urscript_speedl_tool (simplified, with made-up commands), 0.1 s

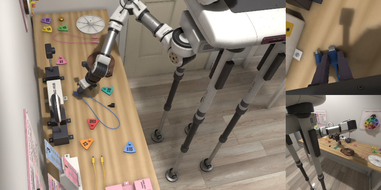R -173 1390 1059, -44 89 11, 61 21 76, 18. Camera 1408, 9 79 60, 99 -11 0

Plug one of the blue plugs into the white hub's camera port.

speedl(in_tool([0.001, -0.006, 0.000, -0.57, -0.06, -0.24]), a=5)
rq_move(214)
